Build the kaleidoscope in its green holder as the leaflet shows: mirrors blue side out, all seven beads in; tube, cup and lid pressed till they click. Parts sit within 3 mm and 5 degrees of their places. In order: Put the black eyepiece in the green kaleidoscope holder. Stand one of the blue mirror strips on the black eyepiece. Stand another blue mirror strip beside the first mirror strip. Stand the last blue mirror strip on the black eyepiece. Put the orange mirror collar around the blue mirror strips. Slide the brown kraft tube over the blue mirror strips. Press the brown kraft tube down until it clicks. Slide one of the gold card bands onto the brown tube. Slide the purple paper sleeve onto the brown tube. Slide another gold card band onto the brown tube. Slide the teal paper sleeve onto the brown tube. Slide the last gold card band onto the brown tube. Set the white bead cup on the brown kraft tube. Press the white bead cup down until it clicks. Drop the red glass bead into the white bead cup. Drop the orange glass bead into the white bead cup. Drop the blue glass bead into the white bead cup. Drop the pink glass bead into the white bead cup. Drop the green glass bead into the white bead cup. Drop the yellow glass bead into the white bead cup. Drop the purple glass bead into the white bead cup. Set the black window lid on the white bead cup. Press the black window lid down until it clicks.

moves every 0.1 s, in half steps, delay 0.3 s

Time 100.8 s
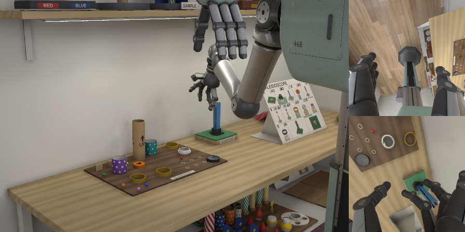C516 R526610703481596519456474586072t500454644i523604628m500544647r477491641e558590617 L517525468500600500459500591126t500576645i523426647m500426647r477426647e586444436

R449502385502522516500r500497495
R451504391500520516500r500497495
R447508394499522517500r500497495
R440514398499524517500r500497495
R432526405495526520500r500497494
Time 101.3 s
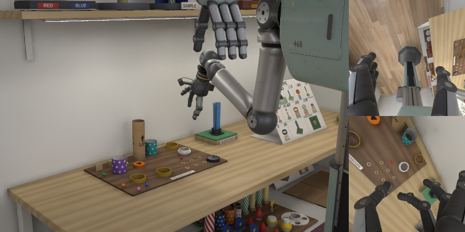C516 R511610672473592528480467592072t500454645i523604628m500544647r477484632e568597592 L517525468500600500459500591126t500576645i523426647m500426647r477426647e586444436

R424538413491528521500r500498495
R418550430487530520500r500498495
R415562447485532519500r500498495
R412570469483532519500r500499495
R412574491480530518500r500499495
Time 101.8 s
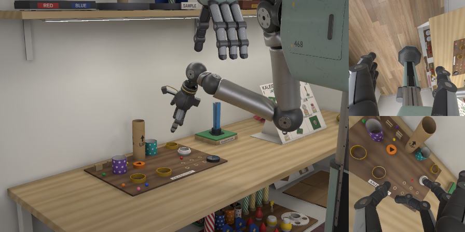C516 R492617646466588532510469595072t500454645i523604628m500544647r477480624e590596596 L517525468500600500459500591126t500576645i523426647m500426647r477426647e586444436

R419574508479528514500r500499495
R431570519480524510500r500499494
R447560525484518509500r500499494
R456552529487516506500r500499494
R473538522491512505500r500500494
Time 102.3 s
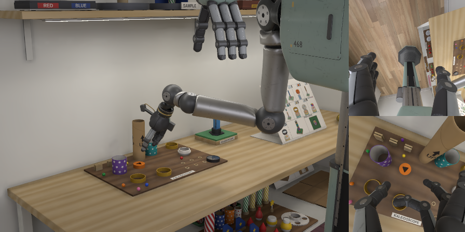C516 R468637641462588527540490591072t500454645i523604628m500544647r477478617e575597594 L517525468500600500459500591126t500576645i523426647m500426647r477426647e586444437

R489516513r500500494
Rr500500494
R502496499r500500494
Rr500500494
Rr500501494
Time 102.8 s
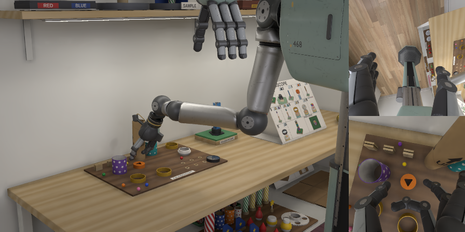C516 R460648646461589523550500587072t500454645i523604628m500544647r477477607e559596586 L517525469500600500459500591126t500576645i523426647m500426647r477426647e587444436

Rr500501495
hold
hold
R503514503e500500506
R504528505
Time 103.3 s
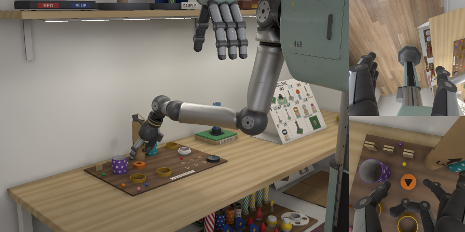C516 R460647646461589523550499587072t500454645i523604628m500544647r477478598e559596586 L517525468500600500459500591126t500576645i523426647m500426647r477426647e586444436

R504534505
R503534503
R502532501
R502524499
R504512499
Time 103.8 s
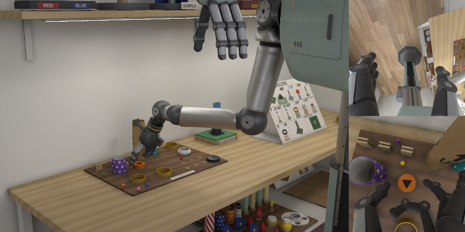C516 R460654647461589523550499587072t500454645i523604628m500544647r477478598e559596587 L517525469500600500459500591126t500576645i523426647m500426647r477426647e586444436

R504502499
Rt500500499
hold
hold
Rt500509500m500494500
hold
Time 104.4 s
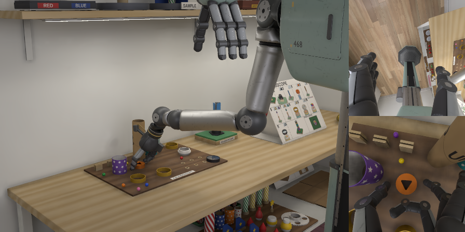C516 R460658647460589523550500587072t500454645i523604628m500544647r477478598e558596586 L517525468500600500459500591126t500576645i523426647m500426647r477426647e586444436

hold
Rt500509499m500495500
Rt500509499m500496500
Rt500509499m500496500
Rt500504500m500496500
Rt500501501m500496500
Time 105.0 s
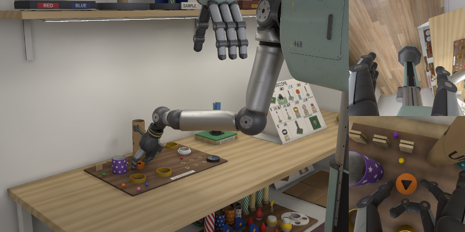C516 R460658647460589523550500587056t500464645i523604628m500538647r477478598e558596586 L517525468500600500459500591126t500576645i523426647m500426647r477426647e586444436

Rt500498501m500496500
Rt500497501m500496500
Rt500496501m500496500
Rt500495501m500496500
Rm500496500
Rm500496500
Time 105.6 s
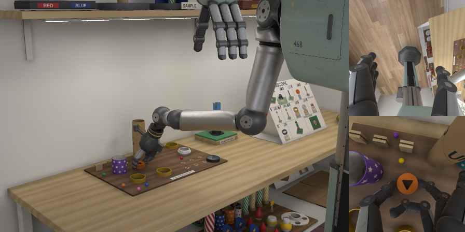C516 R460658647460589523550500587045t500468645i523604628m500531647r477478598e558596586 L517525468500600500459500591126t500576645i523426647m500426647r477426647e586444436

Rt500498500m500496500
Rt500500499
Rt500502499m500496500
Rt500504499m500496500
R504488501t500506499m500495499
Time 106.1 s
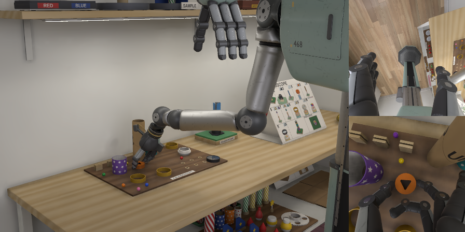C516 R460658647460589523550500587044t500465645i523604628m500527647r477478598e558596586 L517525468500600500459500591126t500576645i523426647m500426647r477426647e586444436

R509464504499502498500t500507499m500494499
R530450512498510499500t500507500
R566454527495524497500
R594462540495534495500m500494499
R607464547495538495500m500494499
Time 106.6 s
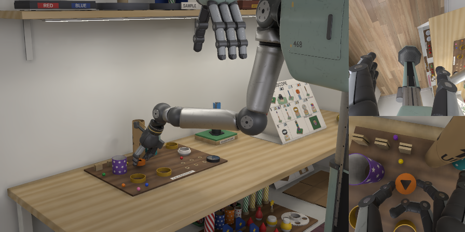C516 R461653647461589523551500586042t500467645i523604628m500527647r477478598e559596586 L517525468500600500459500591126t500576645i523426647m500426647r477426647e586444436

R607466549495540497500t500505499
R602464552497540497500
R598462562499538496500
R592458570499538498500
R588456575499536498500
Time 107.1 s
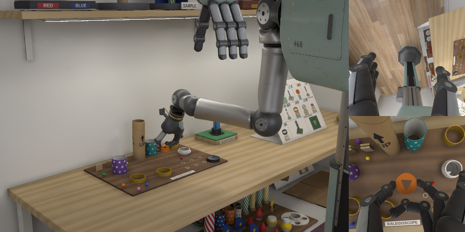C516 R487644659473592530576501565042t500468645i523604628m500528648r477478598e571597587 L517525468500600500459500591126t500576645i523426647m500426647r477426647e586444436

R579456582499534498500
R573454590501532498500
R565452592501530498500
R562450595502528499500
R558450596504526499500
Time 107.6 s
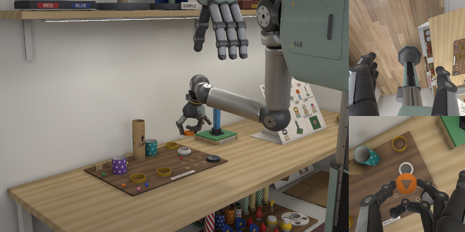C516 R511632680486592536594500535042t500468645i523604628m500528648r477478598e581596599 L517525468500600500459500591126t500576645i523426647m500426647r477426647e586444436

R558450596504526499500e498480561
R558448596504528501500
R558450594506528500500
R556450594506526500500
R550460583506522500500
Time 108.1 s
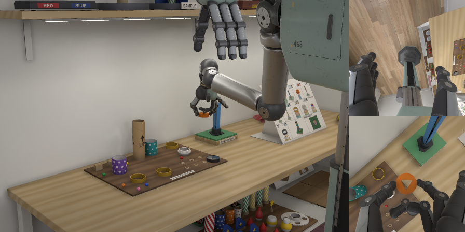C516 R528619707497591541600499509042t500468645i523604628m500528648r477478598e581592617 L517525469500600500459500591126t500576645i523426647m500426647r477426647e586444436

R538482562504518501500
R525498537504512501500
R512500513
hold
hold
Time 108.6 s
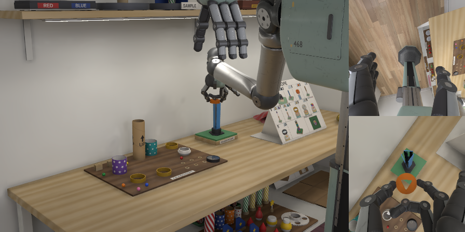C516 R540610729506590544599500488042t500468645i523604628m500528648r477478598e578585631 L517525469500600500459500591126t500576645i523426647m500426647r477426647e586444436

hold
hold
hold
hold
hold
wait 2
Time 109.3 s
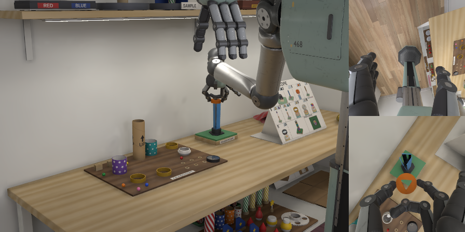C516 R541610730506589545599500487042t500468645i523604628m500528648r477478598e578585632 L517525469500600500459500591126t500576645i523426647m500426647r477426647e586444436

hold
R501500489
R499500482
R502498485
hold
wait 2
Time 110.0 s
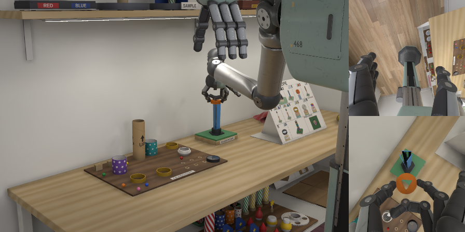C516 R541610727506589545599500487042t500468645i523604628m500528648r477478598e579585631 L517525469500600500459500591126t500576645i523426647m500426647r477426647e586444436

hold
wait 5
R503498510
R503498520
R505498526
R506498523
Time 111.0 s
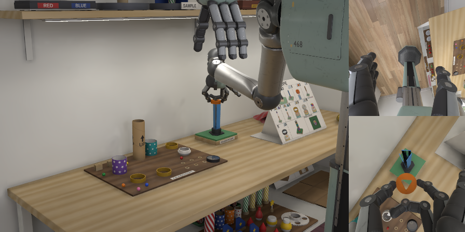C516 R541610727506589545599500487042t500468645i523604628m500528648r477478598e579585631 L517525469500600500459500591126t500576645i523426647m500426647r477426647e586444436

R506496513
hold
hold
hold
hold
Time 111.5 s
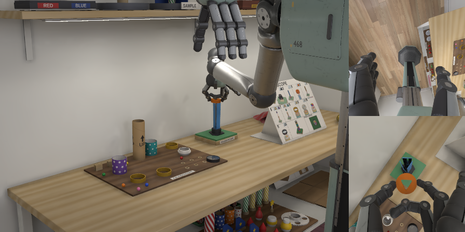C516 R542610733506589545599500487042t500468645i523604628m500528648r477478598e575584633 L517525469500600500459500591126t500576645i523426647m500426647r477426647e586444436

hold
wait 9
R502498514496500495500
R500498531492502488500
R497498542489502484500
R498500544489502484500
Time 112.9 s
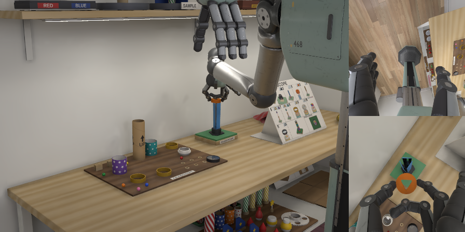C516 R542610733507589545599499487042t500468645i523604628m500528648r477478598e575584633 L517525469500600500459500591126t500576645i523426647m500426647r477426647e586444436

R498500546489502482500
R502500543489500482500
R501502533492500488500
R502506520496500493500
R503508510497500497500
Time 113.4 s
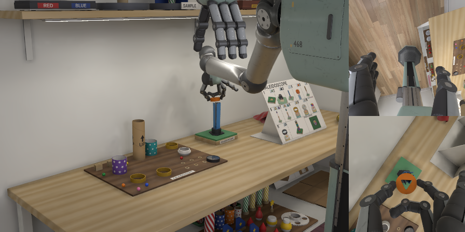C516 R541611745522591535597482486042t500468645i523604628m500528648r477478598e569573647 L517525469500600500459500591126t500576645i523426647m500426647r477426647e586444436

R503508503
R502506499
R503506497
R507502494
R512496490
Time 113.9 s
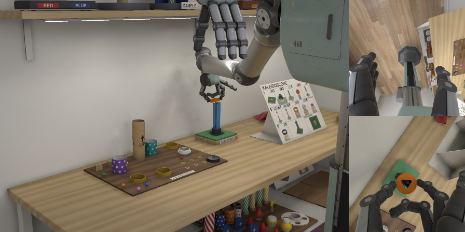C516 R541614749527591531596476487042t500468645i523604628m500528648r477478598e563566652 L517525469500600500459500591126t500576645i523426647m500426647r477426647e586444436

R513494488
R513496488502500501500
R512498490511500509500
R508500492518500520500
R510504491524500525500
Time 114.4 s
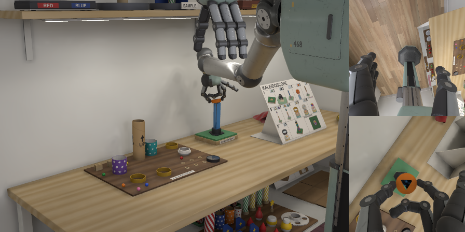C516 R543614747526591532596477487042t500468645i523604628m500528648r477478598e565568651 L517525469500600500459500591126t500576645i523426647m500426647r477426647e586444436

R509504493523500523500
R505506496514500515500
R502508499
R501510502
R502510501
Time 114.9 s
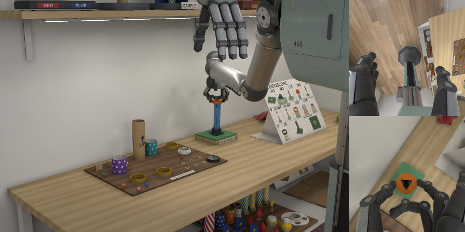C516 R544615746511588547599496485042t500468645i523604628m500528648r477478598e569579639 L517525468500600500459500591126t500576645i523426647m500426647r477426647e586444436

hold
hold
hold
hold
hold
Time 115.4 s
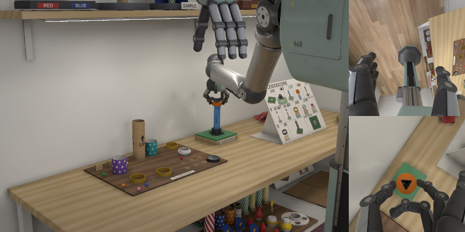C516 R544617746510587548599497485042t500468645i523604628m500528648r477478598e567581637 L517525469500600500459500591126t500576645i523426647m500426647r477426647e586444436

hold
Rt500490501m500506501
hold
Rt500490501m500506501
Rt500492500m500505500
Rt500494499m500503499
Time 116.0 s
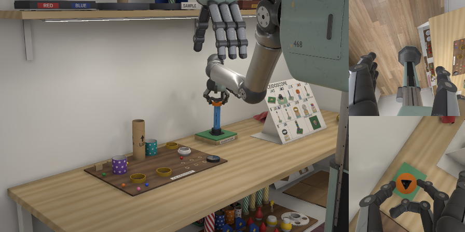C516 R544617746510587548599497485047t500465646i523604628m500530648r477478598e567581637 L517525469500600500459500591126t500576645i523426647m500426647r477426647e586444436

hold
Rm500502499
Rm500503499
Rm500503499
Rm500504500
Rm500504500
Rm500504500
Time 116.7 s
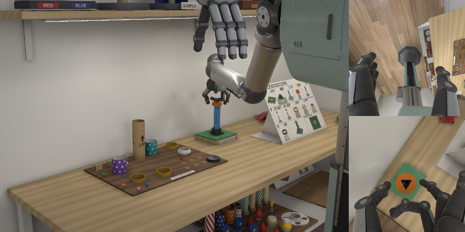C516 R544617746510587548599497485064t500455645i523604628m500537648r477478598e567581637 L517525469500600500459500591126t500576645i523426647m500426647r477426647e586444436

R502494499m500504499
R499472496
R492450486501498502500
R465452458502490506500
R439464430503484510500m500501500
R424472415505484509500
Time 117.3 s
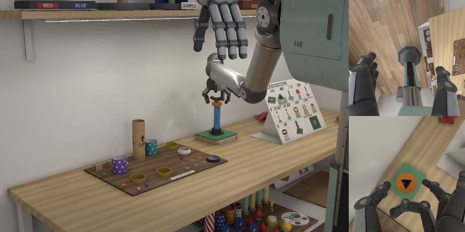C516 R544615746510587548599497485071t500454645i523604628m500543647r477478598e568580638 L517525469500600500459500591126t500576645i523426647m500426647r477426647e586444436

R422474414505482509500
R424476415503482512500
R424476415503482512500
R425478417505480511500
R420480416507480509500e505516467
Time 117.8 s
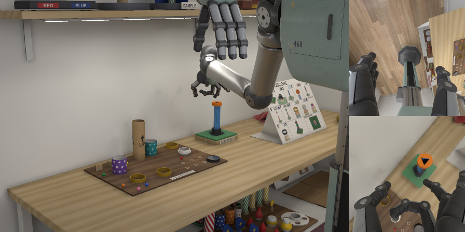C516 R527605728497586552600505498072t500454645i523604628m500544647r477478598e572585630 L517525468500600500459500591126t500576645i523426647m500426647r477426647e586444436

R421484418507478509500e505514472
R419490419508476508500e495512474
R415500420510474506500e489512470
R417504426509472504500e486512466
R417512428511470503500e480514460
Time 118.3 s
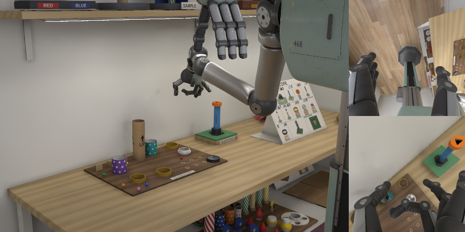C516 R504599706480582554598513517072t500454645i523604628m500544647r477478598e574590622 L517525469500600500459500591126t500576645i523426647m500426647r477426647e586444436

R421518433513468501500e478514458
R422524437515468500500e477514455
R426530444514468498500e479512456
R430534449516468498500
R436536456516470498500
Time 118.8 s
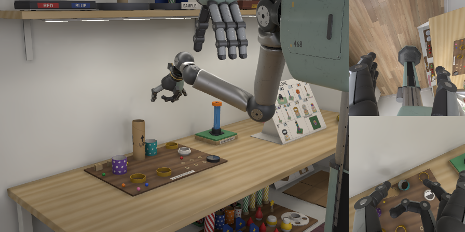C516 R480602685463575554589512544072t500454645i523604628m500544647r477478598e571593614 L517525469500600500459500591126t500576645i523426647m500426647r477426647e586444436

R449532465513476496500
R464522477510482497500
R482510488
R498502494
R504496499501498502500
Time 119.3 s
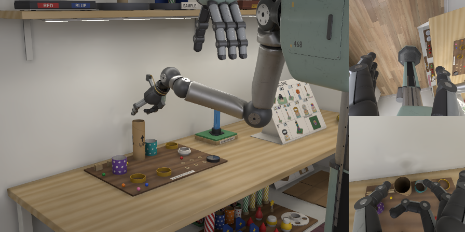C516 R460612672450569552574501568072t500454645i523604628m500544647r477478598e567595605 L517525468500600500459500591126t500576645i523426647m500426647r477426647e586444436

hold
hold
hold
R501514502
R502528506
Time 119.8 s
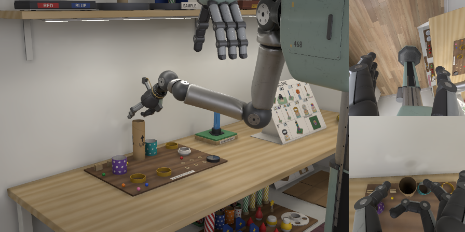C516 R458613671448568551570500571072t500454645i523604628m500544647r477478598e566595604 L517525469500600500459500591126t500576645i523426647m500426647r477426647e586444436

R502532506
R501530504e502500499
R502530501
R504524501
R504512499
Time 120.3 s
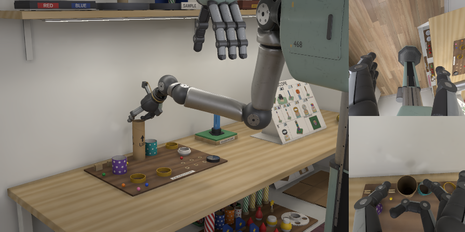C516 R457618672448568551570500571072t500454645i523604628m500544647r477478598e566596602 L517525469500600500459500591126t500576645i523426647m500426647r477426647e586444436

R503502497
hold
hold
hold
hold
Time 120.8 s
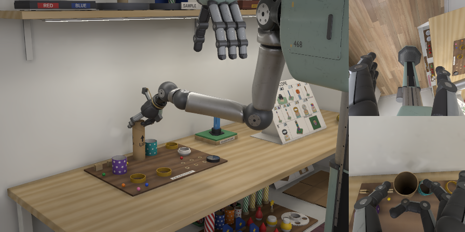C516 R458624672448568551570500571072t500454645i523604628m500544647r477478598e567596601 L517525469500600500459500591126t500576645i523426647m500426647r477426647e586444436

R502496499
R502496501
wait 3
Rt500511500m500492500
hold
Rm500492500
Rm500493500
Rm500493500
Rm500493500
